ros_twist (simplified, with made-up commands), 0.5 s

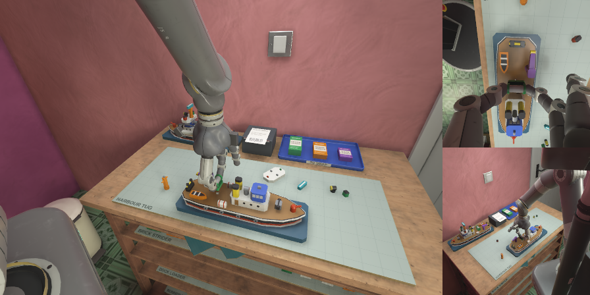R 491 103 108, 1 1 -100, 90 43 2, 30, tips 0 -28 175, 30 105 172, 0 26 177, -30 95 176. Base. Camera 191 -269 505, 56 64 -53, 73 -68 -5

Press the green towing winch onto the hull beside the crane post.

twist: {linear: {x: -0.002, y: -0.002, z: -0.031}, angular: {x: 0.00, y: 0.00, z: 0.03}}
gripper: {position: 0.016}
thumb: {thumb_x: 0.000, thumb_y: 0.000, thumb_z: 0.000}
index: {index_x: 0.000, index_y: 0.000, index_z: 0.000}
middle: {middle_x: 0.000, middle_y: 0.000, middle_z: 0.000}
ring: {ring_x: 0.000, ring_y: 0.000, ring_z: 0.000}
cmd_vel: {linear: {x: 0.000, y: 0.000}, angular: {z: 0.000}}
